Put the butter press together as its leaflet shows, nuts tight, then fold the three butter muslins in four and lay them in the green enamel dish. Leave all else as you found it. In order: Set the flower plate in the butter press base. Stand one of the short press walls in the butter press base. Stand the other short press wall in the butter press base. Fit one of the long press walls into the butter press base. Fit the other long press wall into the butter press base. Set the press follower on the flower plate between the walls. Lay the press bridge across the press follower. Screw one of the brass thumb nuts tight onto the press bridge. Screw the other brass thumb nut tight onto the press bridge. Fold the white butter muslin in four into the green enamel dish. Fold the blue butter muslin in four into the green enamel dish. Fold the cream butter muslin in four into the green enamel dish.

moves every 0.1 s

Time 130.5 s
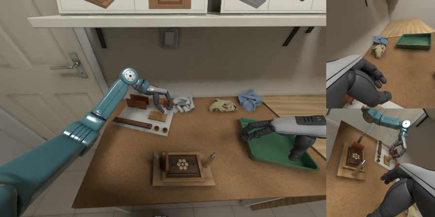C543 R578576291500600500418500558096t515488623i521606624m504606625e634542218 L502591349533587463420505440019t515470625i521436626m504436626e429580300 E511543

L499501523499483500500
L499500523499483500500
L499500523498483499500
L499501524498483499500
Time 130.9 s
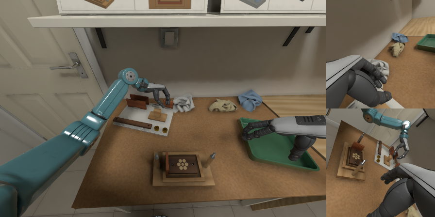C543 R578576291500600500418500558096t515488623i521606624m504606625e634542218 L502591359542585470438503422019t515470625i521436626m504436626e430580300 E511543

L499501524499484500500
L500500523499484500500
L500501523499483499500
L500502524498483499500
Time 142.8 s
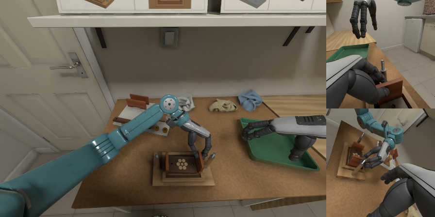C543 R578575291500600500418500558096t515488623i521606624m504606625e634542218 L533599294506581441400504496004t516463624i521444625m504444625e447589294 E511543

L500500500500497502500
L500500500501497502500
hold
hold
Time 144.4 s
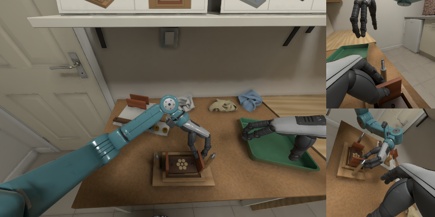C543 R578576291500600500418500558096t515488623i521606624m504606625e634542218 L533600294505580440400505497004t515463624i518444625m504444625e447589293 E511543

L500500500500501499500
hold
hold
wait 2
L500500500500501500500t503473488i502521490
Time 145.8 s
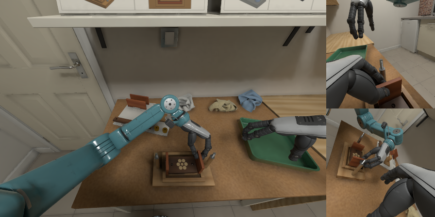C543 R578575291500600500418500558096t515488623i521606624m504606625e634542218 L533600294505581442400507501004t515463624i520444625m505444625e448589293 E511543

hold
L500500499501501500500
L500500499502500500500
L500500499502500500500
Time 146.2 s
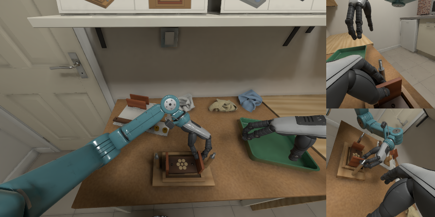C543 R578576291500600500418500558096t515488623i521606624m504606625e634542218 L533600294505582443400507502004t515463624i520444625m505444625e447589293 E511543

L499501499502500500500
hold
L500501499501500500500
L500500499502500500500
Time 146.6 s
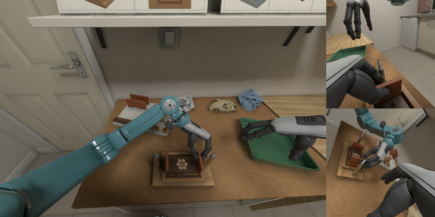C543 R578575291500600500418500558096t515488623i521606624m504606625e634542218 L533600293505583445400507502004t515463624i520444625m505444625e447589293 E511543

L500500499
L500500499502500500500
L500501499
L500501499501500500500
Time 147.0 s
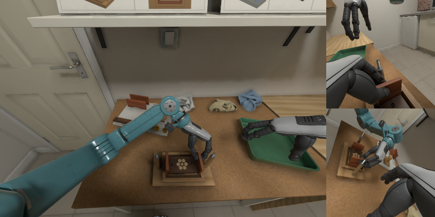C543 R578575291500600500418500558096t515488623i521606624m504606625e634542218 L533600293505585447400507503004t515463624i520444625m505444625e447589293 E511543

L500501499501501500500
L500501499502501500500
hold
L500501500500501500500
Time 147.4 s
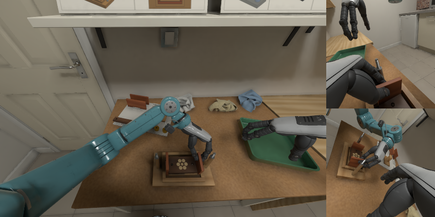C543 R578575291500600500418500558096t515488623i521606624m504606625e634542218 L533601293504586449400507504004t515463624i520444625m505444625e447589293 E511543

L501502500500502500500
L501502500
L500501500500501500500t502473488
L500501500
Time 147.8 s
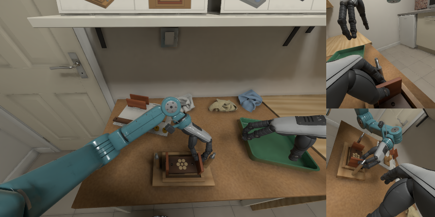C543 R578575291500600500418500558096t515488623i521606624m504606625e634542218 L533601293503586449400507506004t515463624i520444625m505444625e447589293 E511543

L500501500500501499500
hold
hold
hold
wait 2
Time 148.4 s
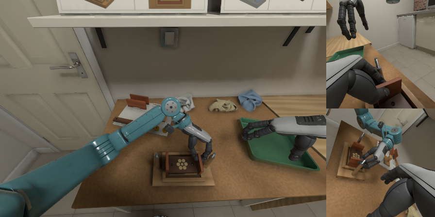C543 R578575291500600500418500558096t515488623i521606624m504606625e634542218 L533602293504586449401508506004t515463624i520444625m505444625e447589293 E511543

L501501501499500500500
hold
L500501501498500500500
hold
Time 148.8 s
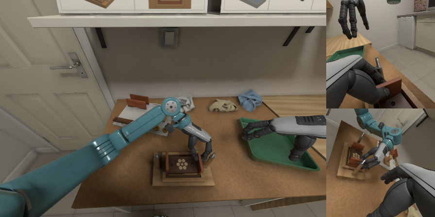C543 R578575291500600500418500558096t515488623i521606624m504606625e634542218 L533602293504585447401508506004t515463624i520444625m505444625e447589293 E511543

L500501501498501500500
hold
L500501501499500500500
L500501501498500500500
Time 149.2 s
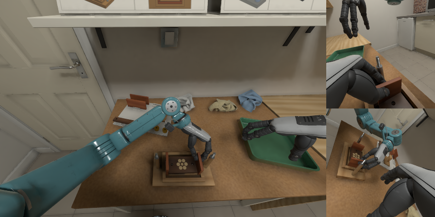C543 R578575291500600500418500558096t515488623i521606624m504606625e634542218 L533602293504584445401508506004t515463624i520444625m505444625e448589293 E511543

L500501501t501473488i500521490m500507497
L500501501499500500500
L500501501499500500500
L500501501498501500500
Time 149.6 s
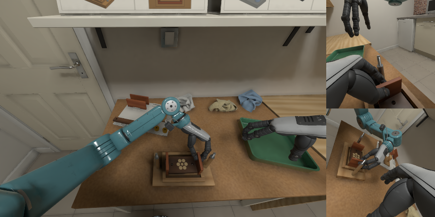C543 R578575291500600500418500558096t515488623i521606624m504606625e634542218 L533603294503582443401508506004t515463624i521444625m504444625e448589293 E511543

L500501501498501500500i499520491
L500501501498500500500
L500501501
L501501501498500500500
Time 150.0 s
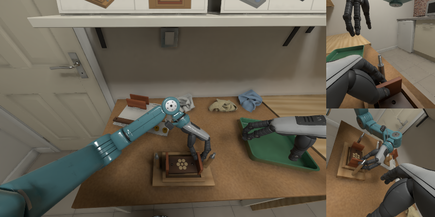C543 R578575291500600500418500558096t515488623i521606624m504606625e634542218 L533603294503581441401508506004t515463624i522444625m504444625e449589293 E511543

L501501501
L500501501499501500500
L500502501499501499500
L500502501498500499500
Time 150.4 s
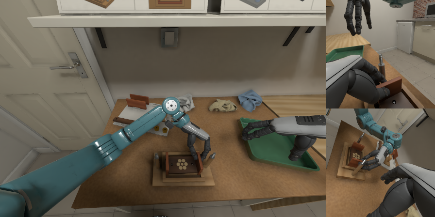C543 R578575291500600500418500558096t515488623i521606624m504606625e634542218 L533603294503580440401509506004t516463624i522444625m504444625e449589293 E511543

L500502500499500500500
L500503500
L500503500
L500503500
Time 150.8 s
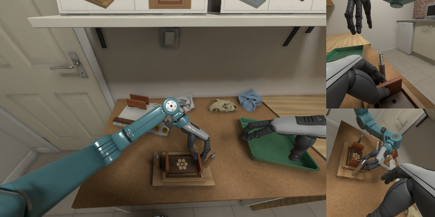C543 R578575291500600500418500558096t515488623i521606624m504606625e634542218 L533604294503579439401509506004t516463624i522444625m504444625e449589293 E511543

hold
L500500500
hold
hold
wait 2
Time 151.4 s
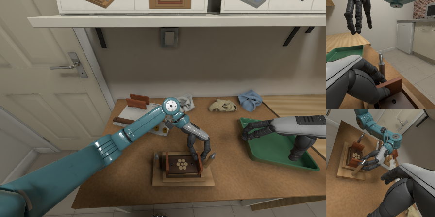C543 R578575291500600500418500558096t515488623i521606624m504606625e634542218 L533604294503579439401509506004t516463624i522444625m504444625e449589293 E511543

hold
hold
L500501501
hold
L500502500
L500502500
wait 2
L500501501t499486495i499510496m500503499
Lt499500500i500501500m500501500
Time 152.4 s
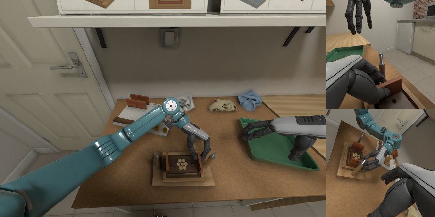C543 R578576291500600500418500558096t515488623i521606624m504606625e634542218 L533604295503579439401509506005t516463624i522443625m504444625e449589293 E511543

L500500500t500501500i500499500m500499500
Lt500501500i500498500m500498500
Lt500501500i500498500m500497500
Lt500502500i500498500m500497500
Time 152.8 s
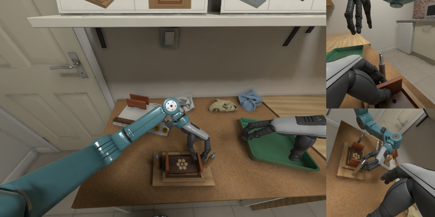C543 R578575291500600500418500558096t515488623i521606624m504606625e634542218 L533604294503579439401509506010t516466624i522441626m504442625e449589293 E511543

Lt499505500i500495500m500495500
Lt499504500i500496500
Lt499502500
Li499500500
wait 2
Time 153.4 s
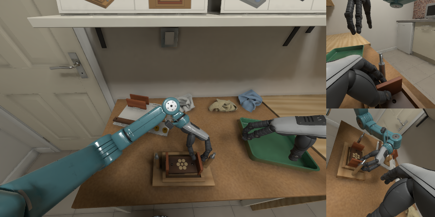C543 R578575291500600500418500558096t515488623i521606624m504606625e634542218 L533604294503579439401509506017t515470624i521437626m504437625e449589293 E511543

L500496503
L500492507
L500487510
L500485511
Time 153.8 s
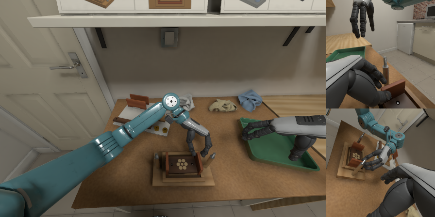C543 R578575291500600500418500558096t515488623i521606624m504606625e634542218 L533600298503579439401509506017t515469624i521437626m504437625e450587294 E511543

L500487509
L500490507
hold
hold
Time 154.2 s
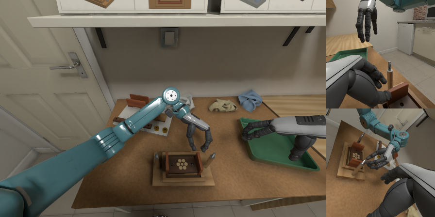C543 R578575291500600500418500558096t515488623i521606624m504606625e634542218 L533597300503579439401509506017t515469624i521437626m504437625e451584296 E511543

L500500500
hold
L500499501t500502500i500497500m500497500
L500498507t500503500
L499496515i500497500m500497500
L498494525500499500500
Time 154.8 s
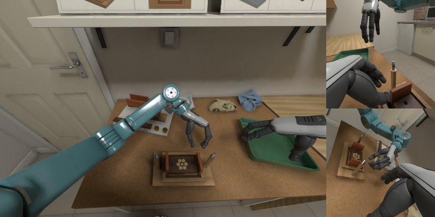C543 R578575291500600500418500558096t515488623i521606624m504606625e634542218 L533595304503579439401509506023t515472624i521434626m504434625e452583298 E511543

L496492532500498501500
L493491537501496501500
L489491540503494502500
L483493540504492503500
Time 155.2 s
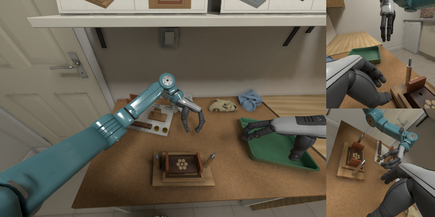C543 R578575291500600500418500558096t515488623i521606624m504606625e634542218 L529592321506581441400507499024t515472624i521434626m504434625e454574302 E511543

L478494538504489504500
L474497533505487505500
L472498529506486506500
L471499525506485506500
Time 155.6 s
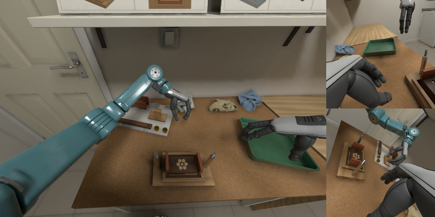C543 R578575291500600500418500558096t515488623i521606624m504606625e634542218 L518590335510585449402500481024t515472624i521434626m504434625e446570305 E511543

L472500524506485505500
L472501523506485505500
L472501523506486505500
L472500523505486505500
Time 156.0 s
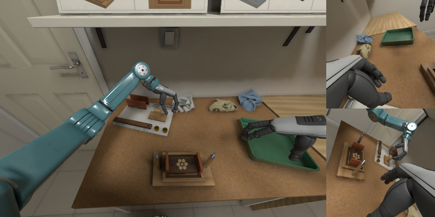C543 R578575291500600500418500558096t515488623i521606624m504606625e634542218 L506591345514590459409495460024t515472624i521434626m504434625e435571305 E511543

L472500523505485506500
L472500523506485506500
L472500523506486505500e479494499
L472500523505486505500
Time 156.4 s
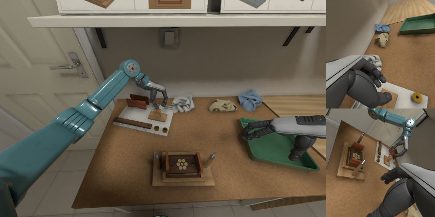C543 R578576291500600500418500558096t515488623i521606624m504606625e634542218 L494591355514594469420492440024t515472624i521434626m504434625e426570305 E511543

L473500523505485505500
L473501523506485506500
L473501523506486506500
L472500523506486505500
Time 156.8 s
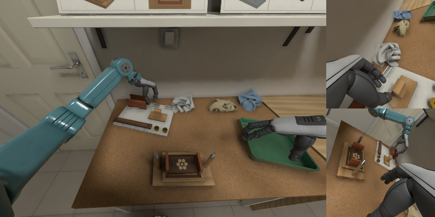C543 R578576291500600500418500558096t515488623i521606624m504606625e634542218 L482591366512597480435492424024t515472624i521434626m504434625e420568304 E511543

L472500524506485505500
L473501524506485506500
L473501523505485506500
L473500523506486505500
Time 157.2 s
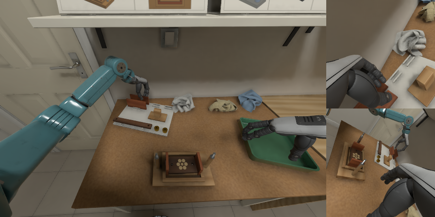C543 R578576291500600500418500558096t515488623i521606624m504606625e634542218 L470592376507599490455494411024t515472624i521434626m504434625e416566304 E511543

L473501523506486505500
L474503525506486506500
L477505527505486505500
L486511525504490504500
